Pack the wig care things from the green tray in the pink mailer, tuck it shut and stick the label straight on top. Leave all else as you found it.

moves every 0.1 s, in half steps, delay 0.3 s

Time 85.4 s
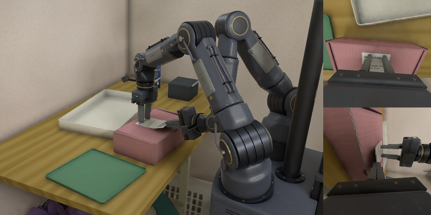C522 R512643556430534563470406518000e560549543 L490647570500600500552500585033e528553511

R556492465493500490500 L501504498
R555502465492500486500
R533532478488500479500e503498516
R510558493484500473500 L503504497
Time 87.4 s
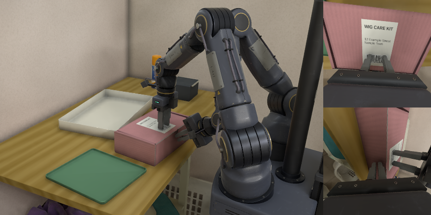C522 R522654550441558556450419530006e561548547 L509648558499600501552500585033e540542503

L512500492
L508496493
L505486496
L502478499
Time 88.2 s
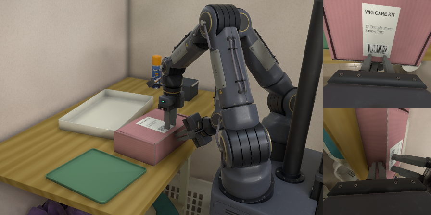C522 R522654550441558556450419531006e561548547 L514646555500600500552500585033e542539499

hold
hold
R501500498 L502498501
hold
L502498499
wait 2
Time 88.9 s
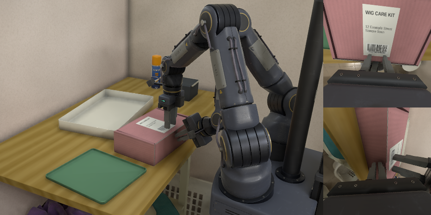C522 R522654550441558556450419530006e561548547 L514645555500600500552500585033e542539499

R524490505 L496470495500498500540
R549480517 L488442489500498500540
R560466543 L471422473500500500540
R561452568500500500540 L452418458500502500540
R552438579500500500540 L439422449500500500540
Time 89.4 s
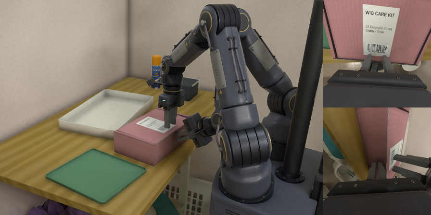C522 R522654550441558556450419531006e562548547 L514644555500600500552500585033e543538498

R546424578500500500540 L434424444500500500540
R539416570500502500540 L447440453498500501537
R532414561502502499540 L461456466
R526424553500500500540 L480474481
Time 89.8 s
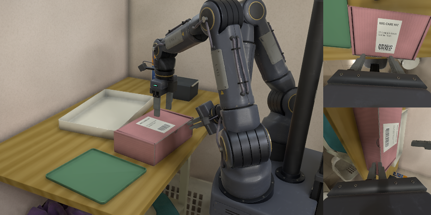C522 R534644562440558556450419530006e578538558 L505627547500600500552500586073e541534486

R517444539500500500536 L495492491500500500500
R510468520
L500500500
hold
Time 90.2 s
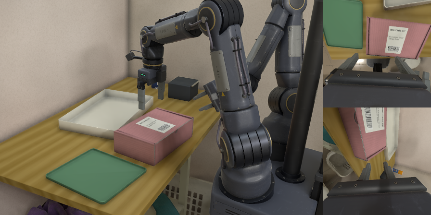C522 R540630574441558556450419530037e614531568 L496617540500600500552500586110e539533479

hold
hold
hold
hold
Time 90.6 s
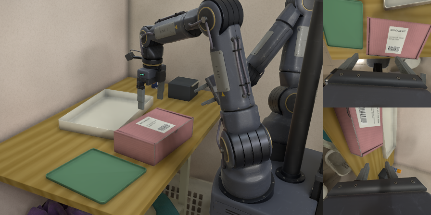C522 R542624578441558556450419531048e623532569 L496617540500600500552500585110e539533479

hold
hold
hold
hold
